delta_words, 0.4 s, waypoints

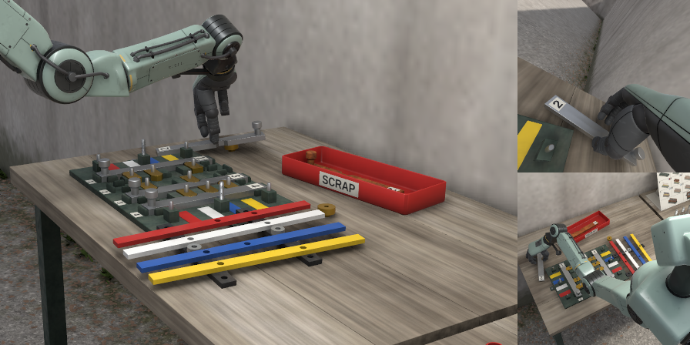R -98 467 1789, 10 99 6, -24 -4 97, 36, tips 19 29 148, 31 83 150, 8 84 150, -13 48 80. Base. Camera 501, 0 30 95, 100 -1 0

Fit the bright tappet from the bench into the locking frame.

R down 18 near 1 tipaway 0 close 25t500511500i500490499m500488500r500500500 B500500500
